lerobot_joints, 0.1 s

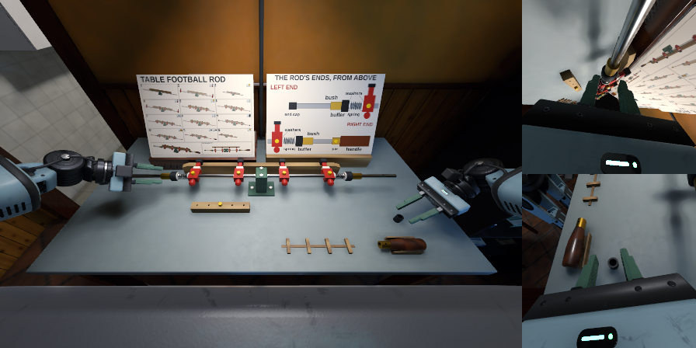R joints 92 68 -108 63 -35 88 -123, 400 -458 951, -18 74 -65, 97 25 2, 41. L joints 94 73 -103 91 -34 38 57, 514 346 1005, 42 -71 -57, 80 0 60, 34. Torso joints 504. Base. Head 0 46. Camera 112 0 1430, 69 0 -72, 0 -100 0
{"right_j1.pos": 91.5, "right_j2.pos": 68.4, "right_j3.pos": -107.9, "right_j4.pos": 63.5, "right_j5.pos": -34.9, "right_j6.pos": 87.5, "right_j7.pos": -123.3, "right_grip.pos": 37, "left_j1.pos": 94.0, "left_j2.pos": 72.5, "left_j3.pos": -102.6, "left_j4.pos": 91.2, "left_j5.pos": -34.4, "left_j6.pos": 38.4, "left_j7.pos": 56.8, "left_grip.pos": 31, "t1.pos": 503.9, "forward.pos": 0.0, "left.pos": 0.0, "turn_left.pos": 0.0, "pan.pos": -0.1, "tilt.pos": 46.2}

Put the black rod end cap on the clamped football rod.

{"right_j1.pos": 89.7, "right_j2.pos": 67.0, "right_j3.pos": -107.8, "right_j4.pos": 61.6, "right_j5.pos": -34.3, "right_j6.pos": 86.9, "right_j7.pos": -124.7, "right_grip.pos": 37, "left_j1.pos": 94.0, "left_j2.pos": 72.5, "left_j3.pos": -102.6, "left_j4.pos": 91.2, "left_j5.pos": -34.3, "left_j6.pos": 38.3, "left_j7.pos": 56.8, "left_grip.pos": 31, "t1.pos": 503.9, "forward.pos": 0.1, "left.pos": 0.0, "turn_left.pos": 0.0, "pan.pos": -0.1, "tilt.pos": 46.2}
